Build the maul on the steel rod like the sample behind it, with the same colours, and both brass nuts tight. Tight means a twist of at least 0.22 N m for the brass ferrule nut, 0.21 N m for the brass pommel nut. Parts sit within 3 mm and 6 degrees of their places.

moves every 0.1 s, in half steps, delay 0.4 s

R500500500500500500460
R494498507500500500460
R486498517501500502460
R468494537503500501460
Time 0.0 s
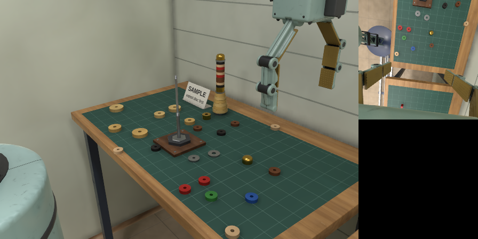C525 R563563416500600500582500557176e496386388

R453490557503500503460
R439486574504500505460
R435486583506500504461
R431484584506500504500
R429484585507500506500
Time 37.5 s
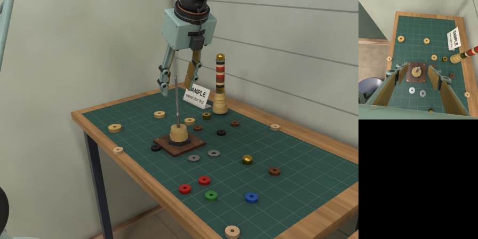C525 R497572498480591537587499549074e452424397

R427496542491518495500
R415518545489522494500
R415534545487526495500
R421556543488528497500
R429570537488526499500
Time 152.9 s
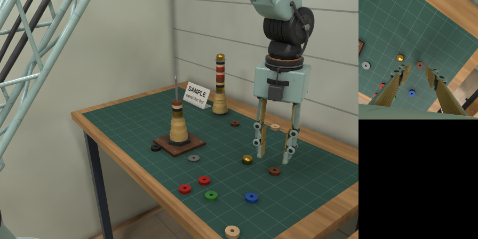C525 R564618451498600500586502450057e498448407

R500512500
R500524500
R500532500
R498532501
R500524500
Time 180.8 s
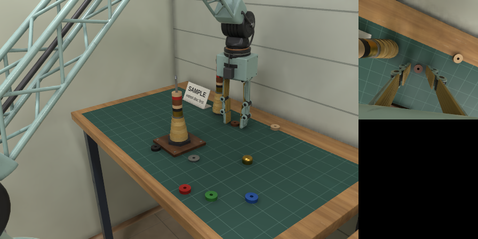C525 R549628530500600500576500435038e490475454

hold
hold
R500488500
R499472498
R493446494500498500500
R484426490500496500500
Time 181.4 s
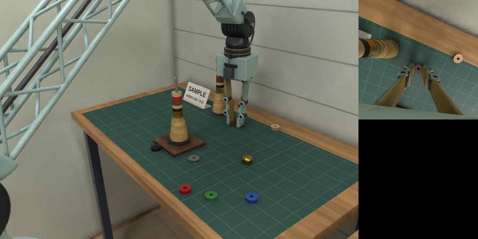C525 R549628530500600500576500435028e490475454

R468414482500494500500
R454416472498494501500
R446420468496494502500
R443422467497494503500
R442422465497494503500
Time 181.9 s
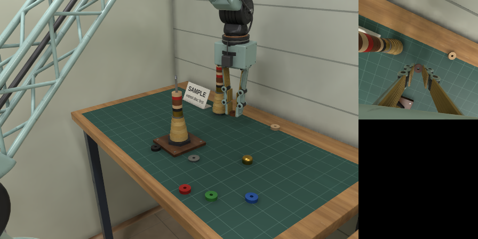C525 R545612528501600501578500437028e484465447

R444420464497494503500
R442420465
R442422465497496503500
R442422465496494502500
R442424465496494502500
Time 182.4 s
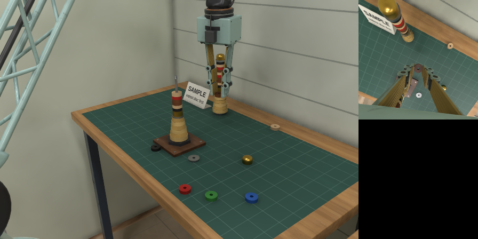C525 R528588518501600502582500442028e470447434

R433434460495494504500
R427448456495492504500
R426470455497494503500
R430486457497496503500
R447498467497496503500
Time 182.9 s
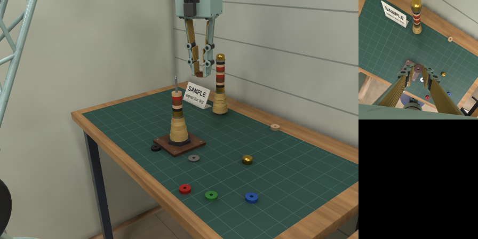C525 R513569509501600501584500446028e455433419

R469504481
R488506492
R495502498
hold
hold
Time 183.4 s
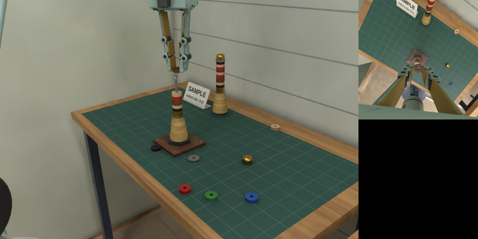C525 R498565499501600501586500449028e444426408

R500504500
R500508500
R500510500
R500510500
R500510500
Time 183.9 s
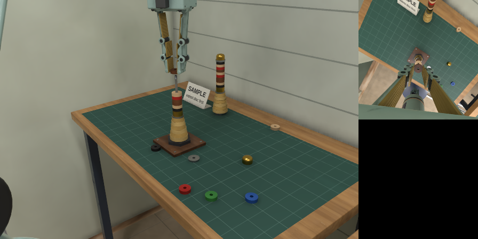C525 R497566499500600500586500449028e445426409

R500516500
R500534500
R500550500
R500550500
R500540500
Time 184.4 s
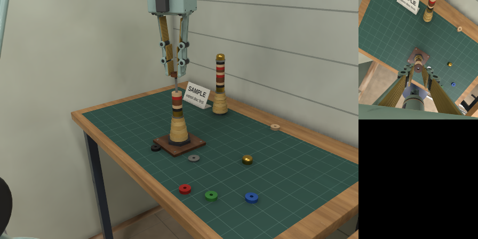C525 R497570499500600500586500449028e445427410

R499526498
R500516500
R500506500
R500502500500500500525
hold
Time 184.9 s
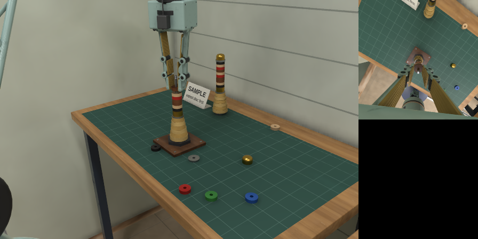C525 R497581499500600500586500449028e448429415

hold
hold
hold
hold
hold
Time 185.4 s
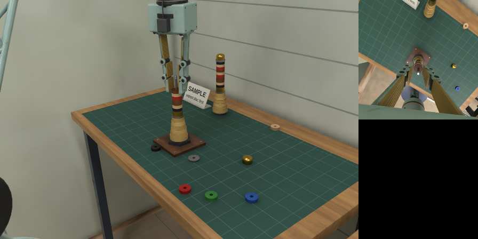C525 R497581499500600500586500449047e448429415

hold
R494498487
R486494474
R471486452
R465482433
R469494417
R484516413498500501503
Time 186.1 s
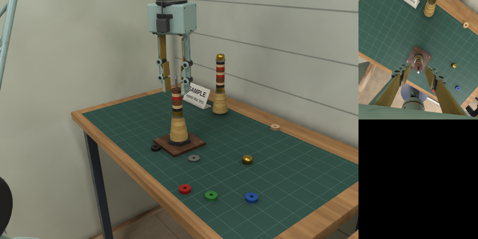C525 R495581496500600500586500450054e447428413

R502540413498502501500
R516554416
R523560417496502502500
R523562417
R523562417497502499500
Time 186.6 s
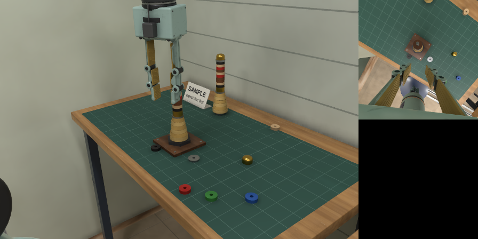C525 R490583474500600502586500449057e441422398

R523562417
R524562418497502497500
R523564421
R519566432495502498500
R516566444
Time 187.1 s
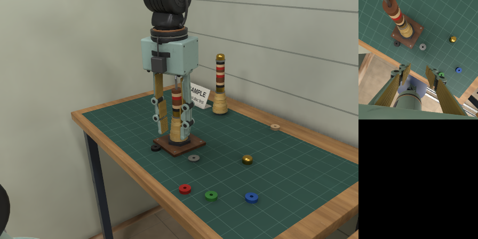C525 R496600451499600502585502448057e449423395

R509552467
R504534485
R500516496
R502506499499502498500
hold
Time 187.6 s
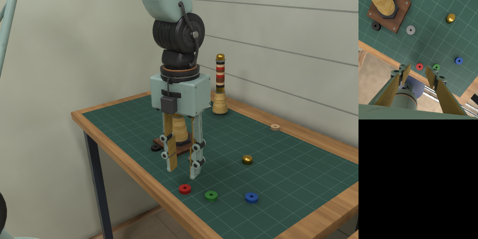C525 R501617435499600501585501447057e462427398

hold
R500510500
R500522500
R500532500
R500532500
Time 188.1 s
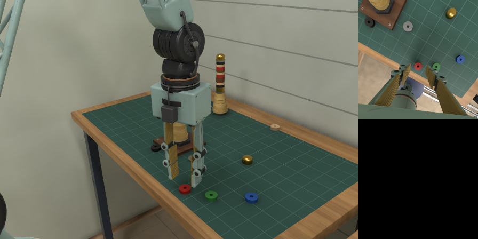C525 R501620434500600500584500446057e464428400

R500526500
R500514500
R500506500
hold
hold
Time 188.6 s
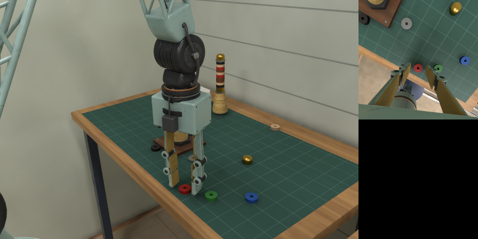C525 R501627434500600500584500446057e469432405

R500498500500500500462
hold
hold
hold
hold
hold
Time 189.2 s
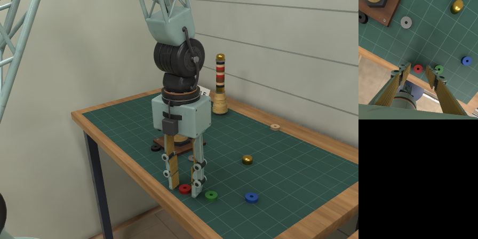C525 R501627434500600500584500446049e470433406

hold
hold
R500488500
R501470502
R498444510500498500500
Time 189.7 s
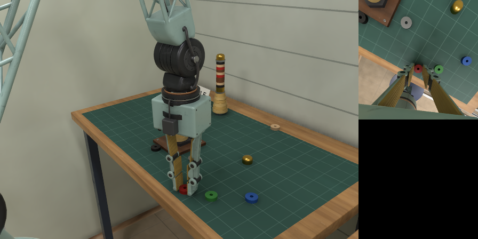C525 R501627434500600500584500446030e470433406

R498426521
R497418541
R497418561
R495422571499498503500
R496424572
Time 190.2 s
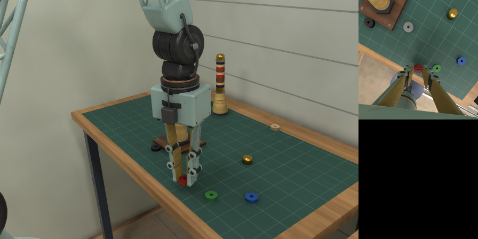C525 R501614437501600500585500447030e461427399

R497424574
R496424572503498501500
R496424572
R496424572
R497424574501498502500
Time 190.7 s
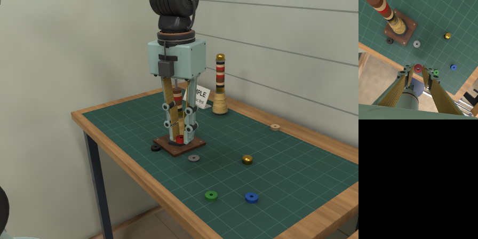C525 R500594454500600499585499447030e448422395

R496428577
R496436583
R495448590503498501500
R494470593
R496490588503498501500
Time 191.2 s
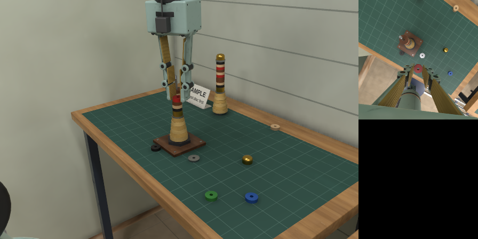C525 R498573474501600499586499448030e442421396

R497502565
R499506540
R500504520
hold
hold
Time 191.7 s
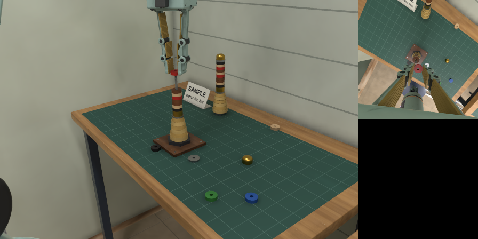C525 R497565497500600498586499450030e444426408

hold
R498506501
R498510501
R501512502
R500512500
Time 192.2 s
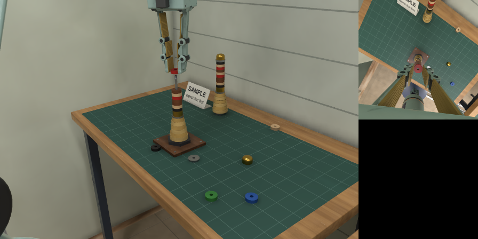C525 R497565499500600500586500450030e444426408

R500518500
R500526500
R500542500
R500550500
R500538500
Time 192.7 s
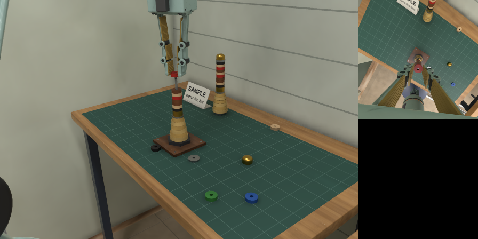C525 R497570499500600500586500450030e445427410

R500520500
hold
R500502500500500500523
hold
hold
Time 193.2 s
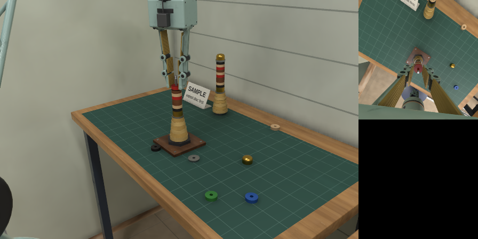C525 R497579499500600500586500450030e448429414

hold
hold
hold
hold
hold
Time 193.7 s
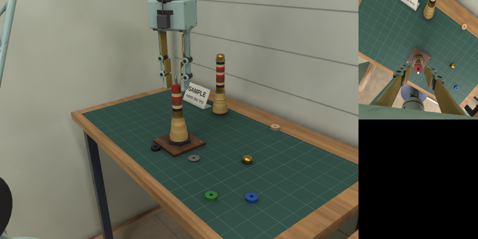C525 R497579499500600500586500450054e448429414

R506496513
R514492526
R529488548
R543486564
R560496563500502500500
R571510549502506499503
R585528532502512499500
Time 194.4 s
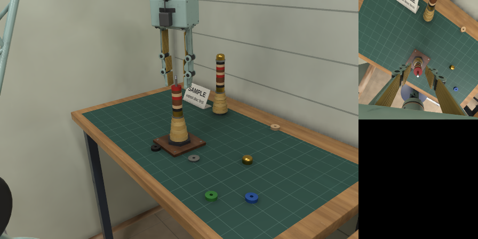C525 R500577505500600500586500450054e450431418

R593542515502514499500
R597552506504514498500
R597550504504514498500
R599550505503514497500
R599552505502514495500
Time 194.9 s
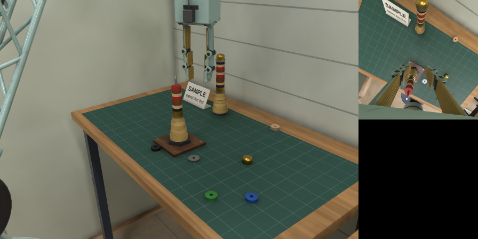C525 R521581516499600498583500443057e464442430

R597550504502516495500
R597550504503516497500
R597550504503514497500
R598552503500514496500
R597552506500514496500
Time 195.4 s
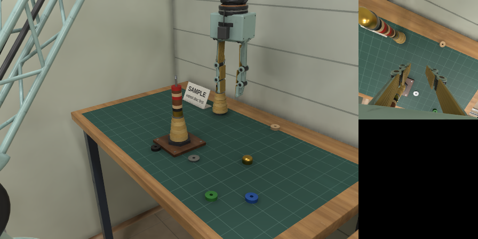C525 R547595518499600499574501433057e482456438

R595554505503514497500
R583556504503514497500
R567556502502514495500
R538548502502510495500
R517534499502506495500
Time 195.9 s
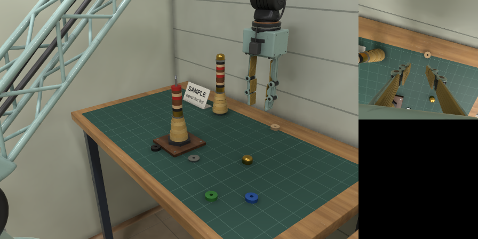C525 R573609519498600499564501423057e500474444

R506516499
hold
hold
hold
R500512500
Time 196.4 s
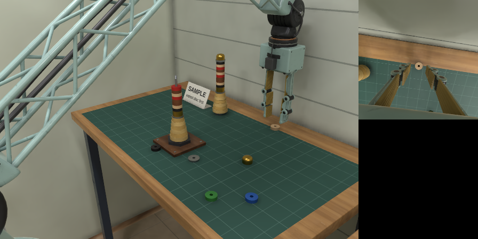C525 R583620520499600500558500419057e508483446

R500522500
R502532499
R502532499
R500524500
R500514500
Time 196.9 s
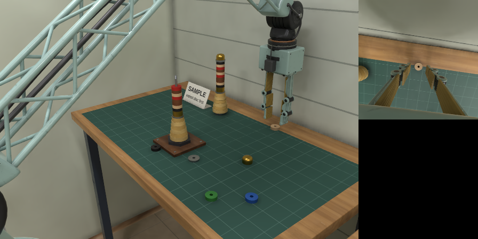C525 R583622520500600500558500419057e508483446

hold
hold
hold
R500500500500500500462
hold
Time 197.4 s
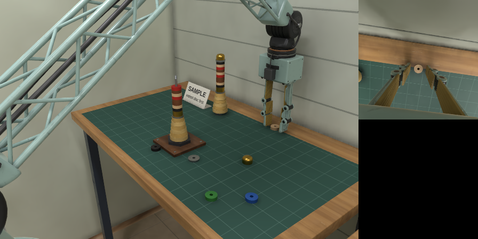C525 R583628520500600500558500419057e509486447

hold
hold
hold
hold
hold
hold
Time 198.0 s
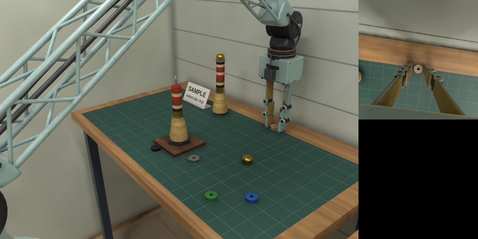C525 R583628520500600500558500419031e509486447

R500486500
R497468499500498500500
R485440496500494500500
R471424494500490500500
R446420487498488501500
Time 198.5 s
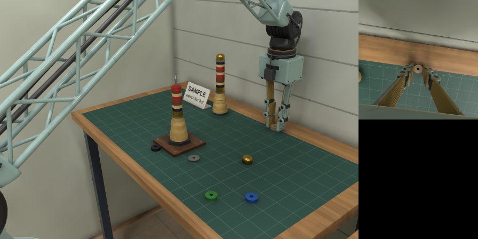C525 R583627520500600500558500419031e509485447

R425428481498488501500
R413430478497488503500
R411432479497488503500
R411436479497488503500
R411434479497488503500
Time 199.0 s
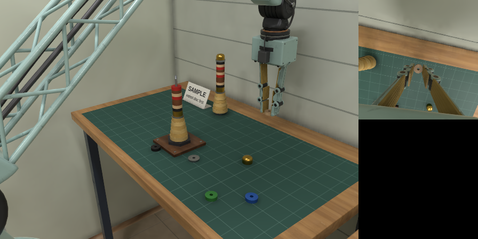C525 R569606516502600501566500425031e498469441

R411432479497488503500
R413434478496488506500
R411434479496488506500
R414434480497490503500
R411432479497490503500
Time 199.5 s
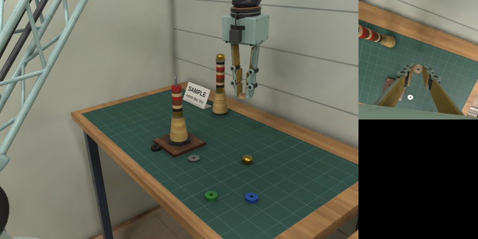C525 R547590511502600501573499432031e478449431

R411434479497488503500
R407444479497488503500
R401456477497488503500
R403474476497488503500
R411490479498488505500
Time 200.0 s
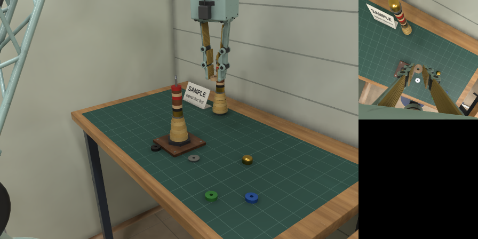C525 R523571505502600501580499441031e460434419

R434500486498492505500
R458504491498496505500
R480506496
hold
hold
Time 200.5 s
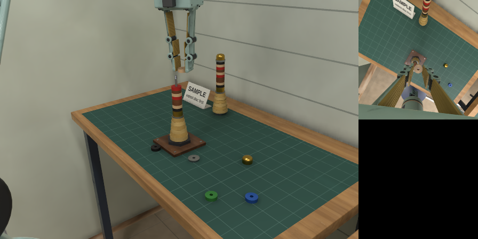C525 R498565499502600501586499449031e445426409

hold
R501502502
R501506502
R500510500
R500512500
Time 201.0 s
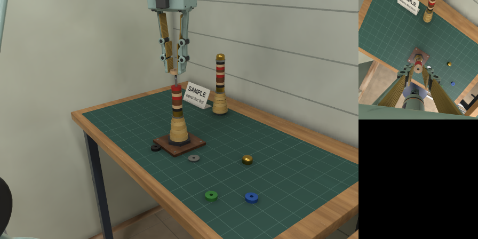C525 R497566499499600500586500449031e445426409

R500514500
R500520500
R500532500
R500540500
R500530500
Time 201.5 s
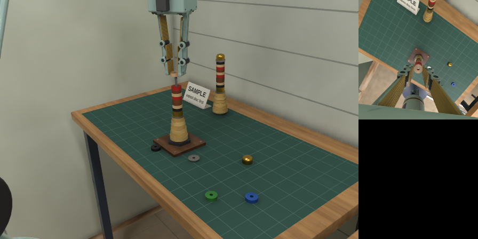C525 R497569499500600500586500449031e445427410

R500516500
hold
R500502500500500500523
hold
hold
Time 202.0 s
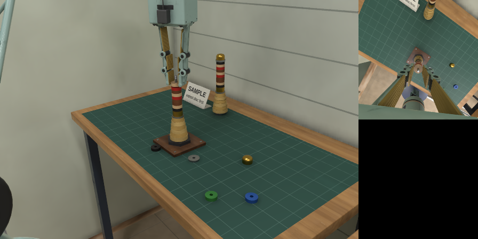C525 R497576499500600500586500449031e447428413

hold
hold
hold
R494496487
R486492474
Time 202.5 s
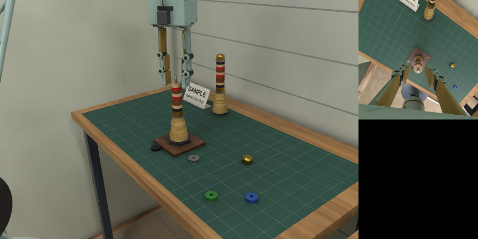C525 R497576499500600500586500449054e447428413

R471486452
R463486438
R460498441502504499500
R464518459502508499503
R469550486499512498500
R473574504501518497500
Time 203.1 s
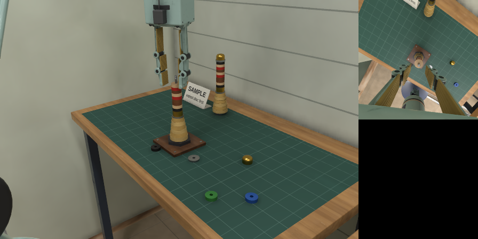C525 R491574489500600500586500449054e442424404

R474592514504522498500
R472596515505524498500
R473602519505524496500
R473602517505522496500
R477590513506520495500
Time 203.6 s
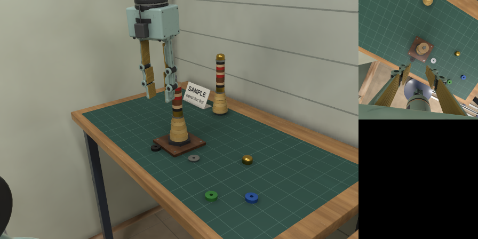C525 R484586485503600503580500440057e440424406

R484576507507518497500
R491554504505512498500
R498534501502508499500
R500512500
R500504500
